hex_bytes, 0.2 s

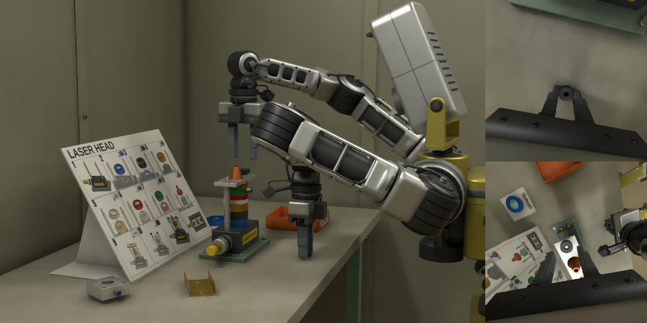R 2 220 1634, 0 100 0, 86 0 -51, 42. L 140 425 1528, 1 100 -1, 38 0 92, 26. Base. Camera 441, 0 14 99, 100 0 0

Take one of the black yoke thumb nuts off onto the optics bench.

7FE7FE8108008008009F57FE8007FE8008008009D7800800800
